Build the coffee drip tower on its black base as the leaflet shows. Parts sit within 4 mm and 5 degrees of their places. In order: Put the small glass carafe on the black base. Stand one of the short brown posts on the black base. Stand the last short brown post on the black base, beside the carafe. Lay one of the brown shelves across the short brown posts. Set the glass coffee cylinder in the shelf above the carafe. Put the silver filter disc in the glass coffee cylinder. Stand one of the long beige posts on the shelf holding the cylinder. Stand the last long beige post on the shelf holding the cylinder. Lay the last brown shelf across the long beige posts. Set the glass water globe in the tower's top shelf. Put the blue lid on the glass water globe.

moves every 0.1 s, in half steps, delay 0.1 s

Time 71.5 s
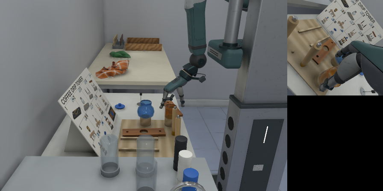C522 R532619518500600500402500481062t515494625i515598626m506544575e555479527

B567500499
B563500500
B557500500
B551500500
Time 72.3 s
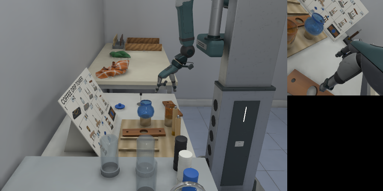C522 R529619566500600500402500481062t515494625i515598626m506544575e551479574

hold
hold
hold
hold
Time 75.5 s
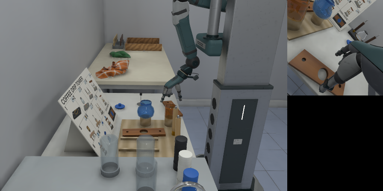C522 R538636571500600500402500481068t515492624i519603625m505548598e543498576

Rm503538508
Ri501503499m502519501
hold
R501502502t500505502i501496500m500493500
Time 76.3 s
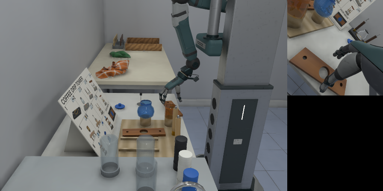C522 R539639572500600500402500481083t515496625i524592626m507595625e542501576

R507542503t500505499i500497500m500495501
R503532501t500499500i500495500m500497500
R500518500t500502500i500497500m500499500
Rt500507500i500498500m500497499
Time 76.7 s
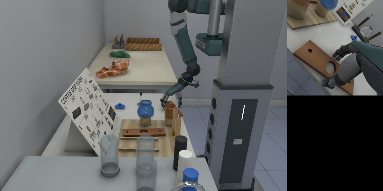C522 R540647572500600500402500482070t515504625i524589625m506588626e540511576

R500500500500500500500t501515499i499496500m500494499
Rt501520498i499492500m500491499
Rt500502500i500495500m500495501
Rt500494500i501500500m500501501
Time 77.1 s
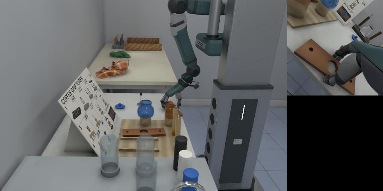C522 R540648572500600500402500482055t516514624i523584625m506584624e540512576

Rt500505500i500497500m500497500
Rt501516498i500494500m500494499
Rt501523496i499491499m500491498
Rt501520497i499491499m500491498
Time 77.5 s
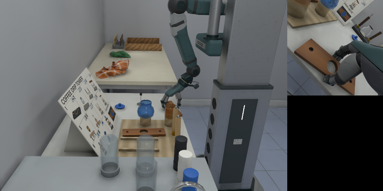C522 R540648572500600500402500482054t515513625i524583626m506583625e540512576

Rt501520497i499489499m500488498
Rt501519497
hold
Rm499489498
hold
R503500501
R503502501
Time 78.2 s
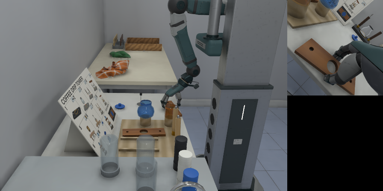C522 R540648572500600500402500482053t516515624i524582625m506582625e540512576

hold
hold
R499482503
R495460508500502500500
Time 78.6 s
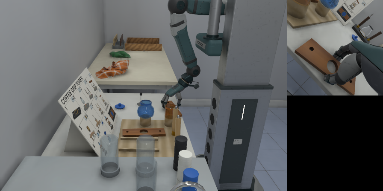C522 R540648572500600500402500482053t516515624i524582625m506582625e540512576

R479440523500508500500
R465432542500516500500
R451430557500520500500
R444434564500522500500
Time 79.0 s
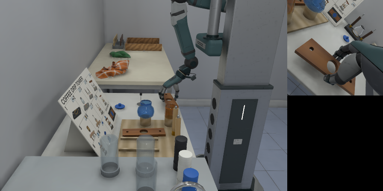C522 R537637576500600500401500487053t516515624i524582625m506582625e542499581

R442440568500522500500
R438444570500520500500
R438446573501520502500
R439446575501518502500
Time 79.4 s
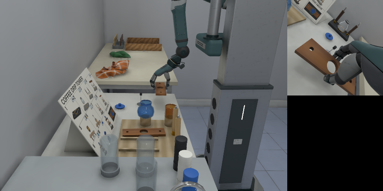C522 R523623592500600500400500504053t516515624i524582625m506582625e547484593

R437448576500518500500t500520497
R437452576500516500500
R435454577500516500500
R435458577500514500500
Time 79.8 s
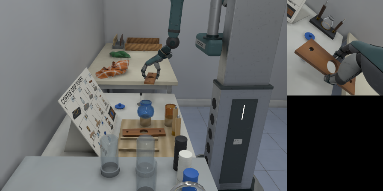C522 R510613607500600500401500517053t515514624i524582625m506582625e554474602

R435464577501514502500
R439474572501512502500
R451488560500510500500
R464502544500506500500
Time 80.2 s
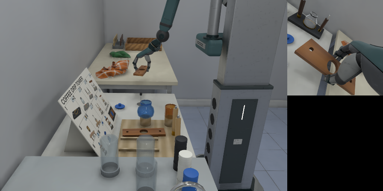C522 R496606622500600500404500526053t515514624i524582625m506582625e557472609

R483504525
R494502509
R501498502501500502500
hold
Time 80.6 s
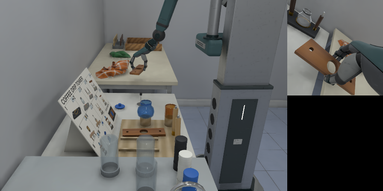C522 R493607626500600500404500528053t515514624i524582625m506582625e556474611

hold
R500500500
B500500505
B500500515
B500500527
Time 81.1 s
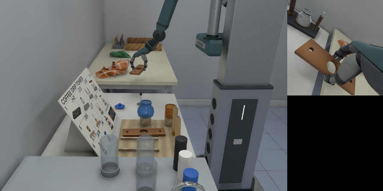C522 R493607626500600500404500528053t515514624i524582625m506582625e556474611

R501500497 B500500538
B500500548
B500500556
R499498498 B500500564
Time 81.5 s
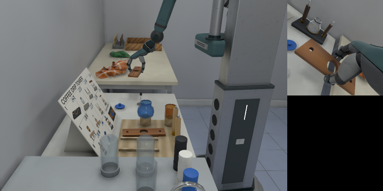C522 R488607612500600500402500518053t515514624i524582625m506582625e553474604

B500500571
B500500576
B500500580
B500500582
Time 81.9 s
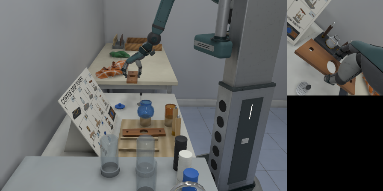C522 R484607584500600500400500498053t515514624i524582625m506582625e549474589

R502500500500500500500 B500500584
B500500582
B500500580
B500500577
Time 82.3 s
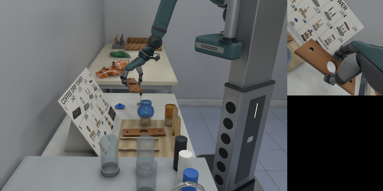C522 R485607555500600500403500477053t515514624i524582625m506582625e548474571

B500500572
B500500565
R500498500 B500500556
B500500547
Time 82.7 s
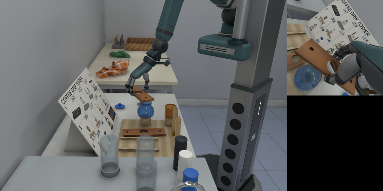C522 R495607522500600500411500455053t515514624i524582625m506582625e551474555

R500498502 B500500538
B500500528
B500500517
R499500502
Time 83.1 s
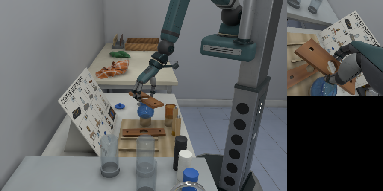C522 R502607508500600500417500445053t515514624i524582625m506582625e554474547

hold
hold
hold
R486498517500504500500
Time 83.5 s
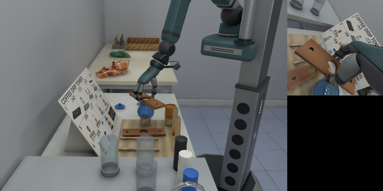C522 R503607506500600500417500444053t515514624i524582625m506582625e554474546

R471496537500510500500
R459494562500516500500
R453492581500520500500
R448492595500522500500
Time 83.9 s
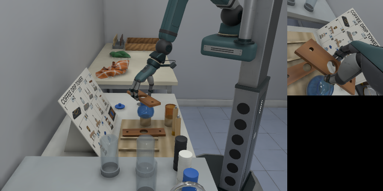C522 R497606513500600500414500449053t515514624i524582625m506582625e552473550

R448492601500524500500
R450492603500524500500
R450490603500524500500
R448490601502522501500
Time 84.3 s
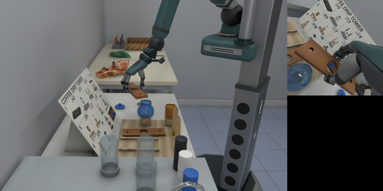C522 R488605530500600499407500462053t515514624i524582625m506582625e547472560

R444490600502522501500
R441490598500522500500
R439488598500522500500
R434486594502520501500
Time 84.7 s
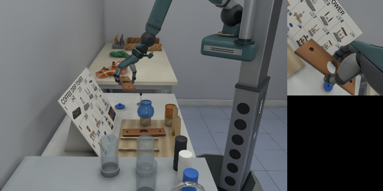C522 R476603553500600500402500480053t515514624i524582625m506582625e544473571

R427486590501518503500
R421486582501516503500
R415488573500514500500
R407486560500512500500
